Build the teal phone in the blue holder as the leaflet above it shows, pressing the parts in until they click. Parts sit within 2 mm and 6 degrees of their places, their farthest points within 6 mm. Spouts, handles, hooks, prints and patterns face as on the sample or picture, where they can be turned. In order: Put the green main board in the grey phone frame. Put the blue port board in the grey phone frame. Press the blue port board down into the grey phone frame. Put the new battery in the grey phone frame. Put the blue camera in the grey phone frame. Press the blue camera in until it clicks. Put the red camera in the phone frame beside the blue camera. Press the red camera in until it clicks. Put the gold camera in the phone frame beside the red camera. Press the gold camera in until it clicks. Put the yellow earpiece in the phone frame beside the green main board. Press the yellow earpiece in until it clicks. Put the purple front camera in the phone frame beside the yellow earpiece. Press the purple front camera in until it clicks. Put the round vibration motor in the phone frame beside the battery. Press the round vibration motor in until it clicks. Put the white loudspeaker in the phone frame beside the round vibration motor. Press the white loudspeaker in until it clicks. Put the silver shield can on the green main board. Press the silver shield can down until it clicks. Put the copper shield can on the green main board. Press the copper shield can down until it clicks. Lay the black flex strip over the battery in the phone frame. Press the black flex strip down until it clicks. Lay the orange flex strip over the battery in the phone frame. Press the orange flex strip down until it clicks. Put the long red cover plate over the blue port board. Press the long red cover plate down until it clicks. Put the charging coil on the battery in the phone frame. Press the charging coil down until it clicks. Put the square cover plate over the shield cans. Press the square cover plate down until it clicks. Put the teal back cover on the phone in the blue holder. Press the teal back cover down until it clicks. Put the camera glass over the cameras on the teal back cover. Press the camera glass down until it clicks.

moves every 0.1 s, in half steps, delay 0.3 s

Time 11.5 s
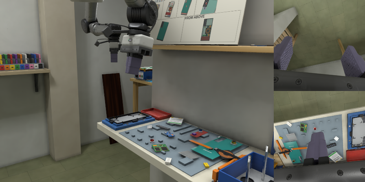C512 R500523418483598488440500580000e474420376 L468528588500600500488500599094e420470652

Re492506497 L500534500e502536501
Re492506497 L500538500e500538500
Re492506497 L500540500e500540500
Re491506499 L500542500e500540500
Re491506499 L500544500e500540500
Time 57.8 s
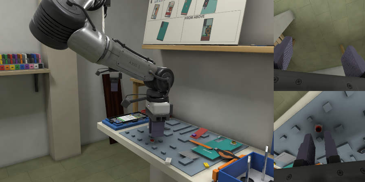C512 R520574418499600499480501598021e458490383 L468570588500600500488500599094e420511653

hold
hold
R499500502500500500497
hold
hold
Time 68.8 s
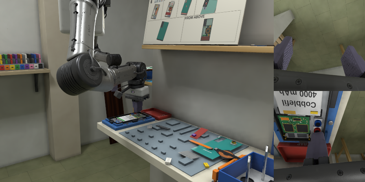C512 R506572484508599511421499562000e464521406 L468570588500600500488500599094e420511653

R576500432511502496500e514456465
R576500432511504494500
R575498429511504494500
R577498430511502496500
R577498430511502496500
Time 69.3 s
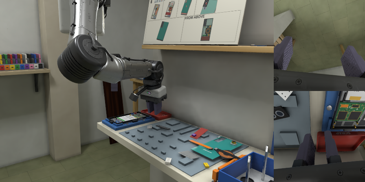C512 R527569465513597521423496563022e468508394 L468570588500600500488500599094e420511653

R576500432511504496500
R575500429511504496500
R575500429511502496500
R577498430509502495500
R576498432510504493500
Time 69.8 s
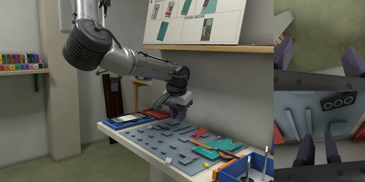C512 R548569446517594531424492565022e475501391 L468570588500600500488500599094e420511653

R576500432511504494500
R574500431511502496500
R573498433510502498500
R569500437508502497500
R553500452506502496500
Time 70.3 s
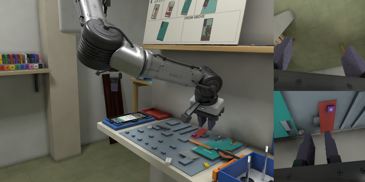C512 R569568426522589540426488566022e484503395 L468570588500600500489500599094e420511653

R534500470505502498500
R516502485
R504502495
hold
hold
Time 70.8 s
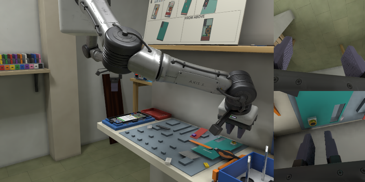C512 R584568413524585547426485566022e495505401 L468570588500600500489500599094e420511653

R498500499501494489500
R496502500504490478500
R490506502505488471500
R490508502506488469500
R495514502505492480500
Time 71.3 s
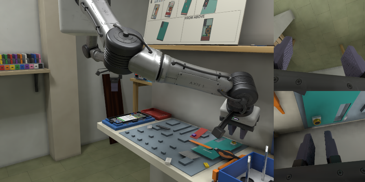C512 R583568413529582548423491563022e492506401 L469570588500600500488500599094e420511653

R499520502
R502516501
hold
hold
R498500499498500499497
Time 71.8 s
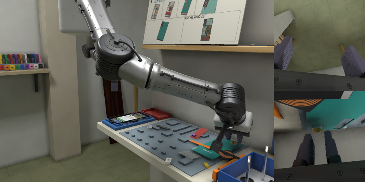C512 R582572413538576553419500558022e489509402 L469570588500600500488500599094e420511653

hold
R500500500
R500500500500500500497
hold
R500500500500498500497
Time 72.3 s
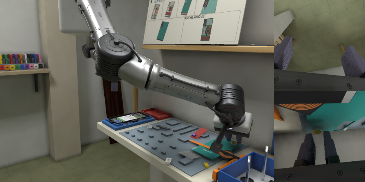C512 R582572413538576552419501558019e488509402 L468570588500600500488500599094e420511653

hold
R502500501500500500497
hold
R500500500500500500497
hold
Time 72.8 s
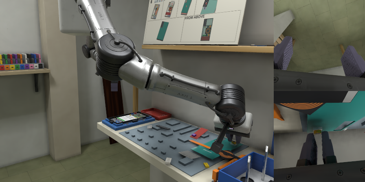C512 R582572413538576552418501558012e489509402 L468570588500600500488500599094e420511653

hold
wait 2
R494482504
R484466515
R461472535500502500500
R439486560
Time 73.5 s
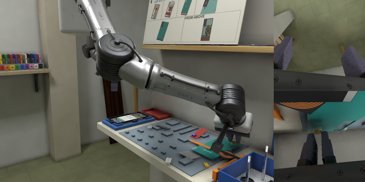C512 R582571414538576552418501558012e488509401 L469570588500600500488500599094e420511653

R426496573
R426500573502502501500
R427500572502502501497
R426500573
R426500573500500500500
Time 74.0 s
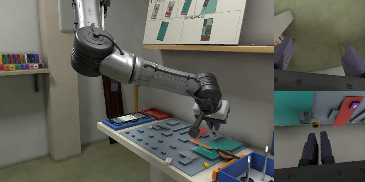C512 R566567429539576552419501559009e472505393 L468570588500600500488500599094e420511653

R426500573
R432500565500500500497
R462500538
R490500511
hold
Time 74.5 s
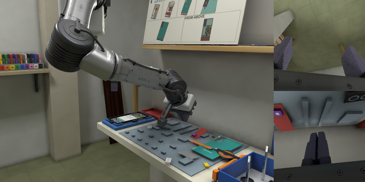C512 R546566449539577551420501560000e460502390 L468570588500600500488500599094e420511653

hold
hold
R509502491497512505522
R520502481495526511500
R531504472493538514500
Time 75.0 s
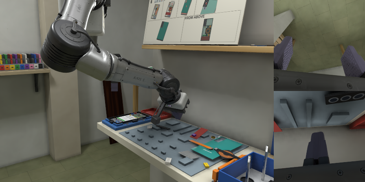C512 R544566450539576551420501560000e459502390 L468570588500600500488500599094e420511653

R539508465491550518500
R543508460492558516500
R544506459493560514500
R544504459493560510500
R544504459493560506500
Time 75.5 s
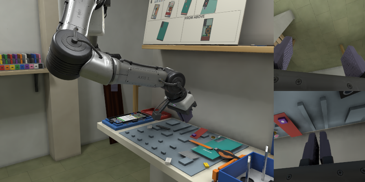C512 R553568442544585530449496586016e460510396 L468570588500600500488500599094e420511653

R544506459493562501500
R544504459495562497500
R543504460494560493500
R539504463495554491500
R531502472496542489500
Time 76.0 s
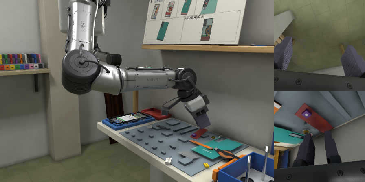C512 R565569430548588498505499600022e464523409 L468570588500600500488500599094e420511653

R520500481497528492500
R510500489497514496500
hold
R500500500500500500500
hold
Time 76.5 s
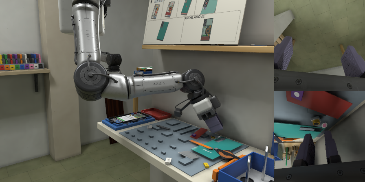C512 R572570424550584478538501592022e469530419 L468570588500600500488500599094e420511653

R499502502
R500512500500504500500
R498524499500508500500
R499524502500508500500
R500518500
R501510498
R500504500
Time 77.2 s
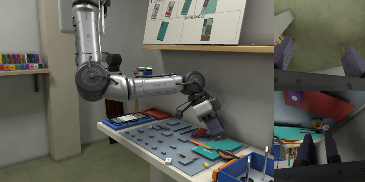C512 R572573424549584477542501591022e469531422 L468570588500600500488500599094e420511653

hold
R499500502500502500497
R500500500
hold
hold
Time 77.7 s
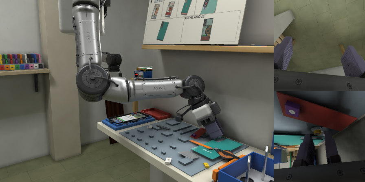C512 R572575424549584476543501590022e469532422 L468570588500600500488500599094e420511653

hold
R500500500500500500497
hold
R500500500500500500497
hold
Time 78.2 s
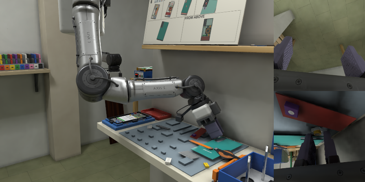C512 R572575424549584476544501590016e469532422 L468570588500600500488500599094e420511653

R500500500500500500497
hold
R500500500500500500497
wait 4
R500480500
R493460506500496500500
R472460527501488503500
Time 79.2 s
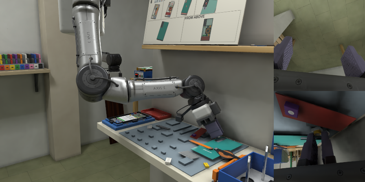C512 R572575424549584476544501590012e469532422 L468570588500600500488500599094e420511653

R447474552502480505500
R431488567502476505500
R427498572501472503500
R427502572501472503500
R427502572501472503500
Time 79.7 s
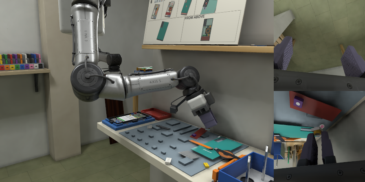C512 R564567432549585482534501594012e461530419 L468570588500600500489500599094e420511653

R427500572502472501500
R427500572502472501500
R427502572502472501500
R428502572502472501500
R426500573503472499500
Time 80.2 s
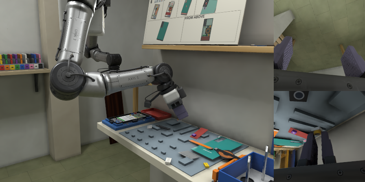C512 R544567451551586496508501600012e446528417 L468570588500600500488500599094e420511653

R427500572501472498500
R427500572502472496500
R429500571502472496500
R438502561502476496500
R451506548502482496500
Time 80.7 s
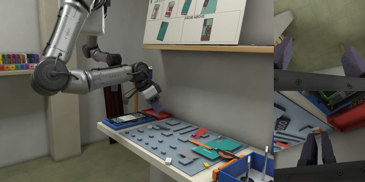C512 R523567471551586510481500598012e433526418 L468570588500600500488500599094e420511653

R468512531501488498500
R481518517500492500500
R492514507500496500500
hold
hold
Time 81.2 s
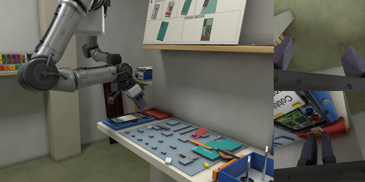C512 R510569485551584520464500593012e427525420 L468570588500600500488500599094e420511653

hold
R500502500
R500506500498500499500
R498508499
R498506499
R501502498
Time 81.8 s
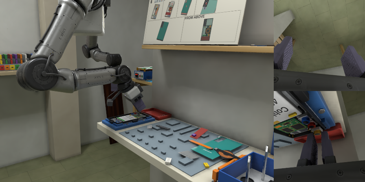C512 R509571485551584520463500593012e426525420 L468570588500600500488500599094e420511653

R500502500500500500504
hold
R500500500
hold
R499498502
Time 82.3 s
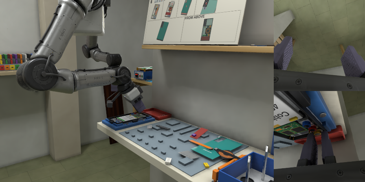C512 R509572485551584520463501593014e426525420 L468570588500600500489500599094e420511653

R499488502
R500480500
R501484498
hold
hold
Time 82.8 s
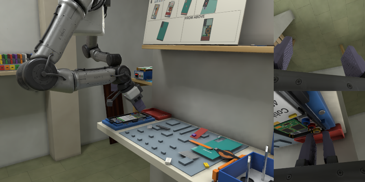C512 R509569485551584520463501593016e426525420 L468570588500600500488500599094e420511653

hold
R502504501494500513484
R504508502490500526500e546522506
R505508503487500538500
R504508502484500543500
R504508502483500541500
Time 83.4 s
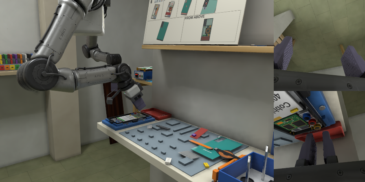C512 R509569485545588517463501593016e431527421 L468570588500600500488500599094e420511653

R502508501487500532500
R502510501494500517500
R500512500
R498510499
R498508499
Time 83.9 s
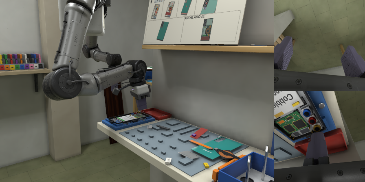C512 R510571485514599505463500593000e445534427 L469570588500600500488500599094e420511653

R499504502500494500500
R499506502500490500500
R499512502
R500518500500498500500
R500524500
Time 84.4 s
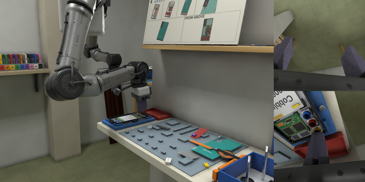C512 R510573485513599505460500592000e445534427 L469570588500600500488500599094e420511653

R500530500
R500532500
hold
hold
R501512498
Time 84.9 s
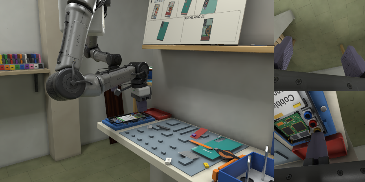C512 R510573485512599506458500591000e446534427 L469570587500600500489500599094e420511652

R503494488499496497519
R516484457499486497500
R531480424496476498500
R537486407496472500500
R538494405497470501500
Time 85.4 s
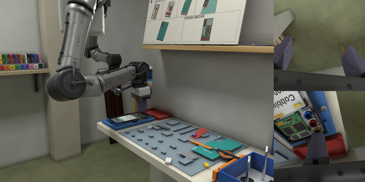C512 R510572484511599505456500590000e448532422 L468570588500600500488500599094e420511653

R537500407497470501500
R538500405495470502500
R538500405495470502500
R538500405497470501500
R535500406496470503500
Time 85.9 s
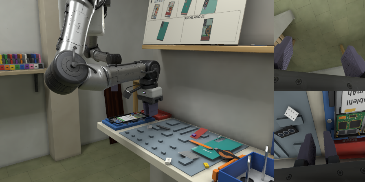C512 R520570458509599505433503574019e456516401 L468570588500600500488500599094e420511653

R536500404496470503500
R538500405497470501500e520448467
R535500406496470503500e519456474
R535500406496468503500e522458477
R538500405496468503500e521466483
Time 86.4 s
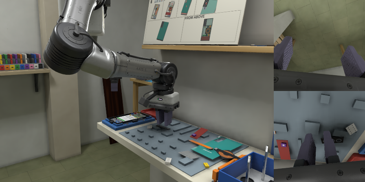C512 R531570432506600503415503552019e462500388 L468570588500600500488500599094e420511653

R538500405496470503500
R535500406499470502500
R535500406499470502500
R536500409496470503500
R532502422496474503500
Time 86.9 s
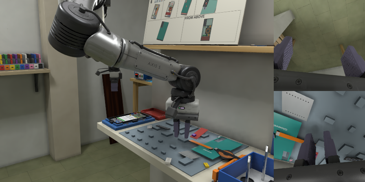C512 R541570406502600502403502525019e468491384 L468570588500600500488500599094e420511653

R525506437499478502500
R515514458499486502500
R509518476497492501500
R504514491498496499500
R501506498
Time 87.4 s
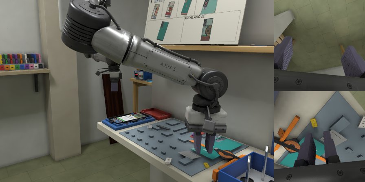C512 R549571384500600502400500501019e475492386 L469570588500600500489500599094e420511653

hold
hold
R500512500
R498522499
R497524501
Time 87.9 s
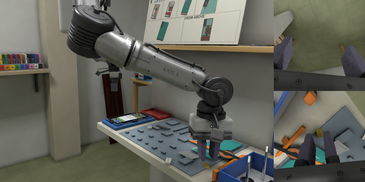C512 R550573382500600501400500499019e476493387 L468570588500600500488500599094e420511653

R500520500498498499500
R500512500
hold
R501500498
R501500498500500500497
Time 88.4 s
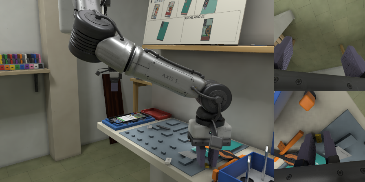C512 R550578382500600500400500498019e476497389 L468570588500600500488500599094e420511653

hold
hold
hold
R500500500500500500497
R500500500500500500497
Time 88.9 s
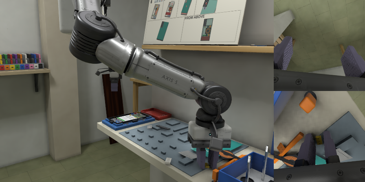C512 R550578382500600500400500498019e476497389 L468570588500600500488500599094e420511653

R500500500500500500497
R500500500500502500497
R500500500500502500497
hold
hold
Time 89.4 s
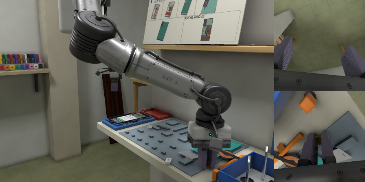C512 R550578382500600500400500498010e476497389 L468570588500600500488500599094e420511653

R502500501500500500497
hold
R500500500
hold
R500496500
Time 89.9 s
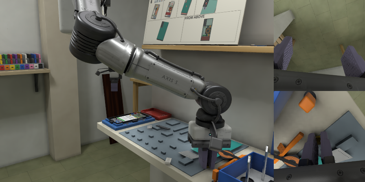C512 R550578382500600500400500499009e477497389 L468570588500600500488500599094e420511653

R499478502500498500500
R496460509
R484462539500492500500
R469474571500486500500
R461490592500484500500
R460498599502482501500
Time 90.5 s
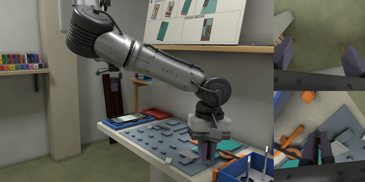C512 R549572386500600500400500496009e474492385 L469570587500600500488500599094e420511653

R460500599502482501500
R461500597500482500500
R459502598500482500500
R459502598502482501500e490530513
R461500597502482501500
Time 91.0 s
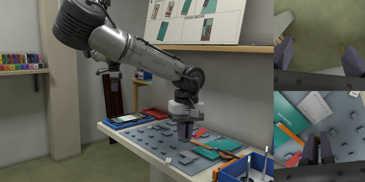C512 R538570412500600500402500479009e469489383 L468570588500600500488500599094e420511653

R460500599500480500500
R460500599500480500500
R460502599500482500500
R460502599500482500500
R461500597499482502500
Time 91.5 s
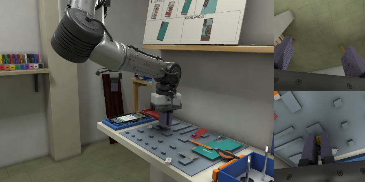C512 R527570439500600500408500462009e468499388 L468570588500600500488500599094e420511653

R461500597499482502500
R461500597502482501500e500560553
R464502587502484501500
R470504570500486500500
R482508549500490500500
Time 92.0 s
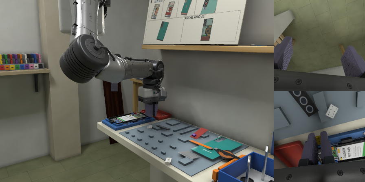C512 R516570466500600500415500447009e469514400 L469570588500600500488500599094e420511653

R487512532
R493510514500498500500
hold
hold
hold
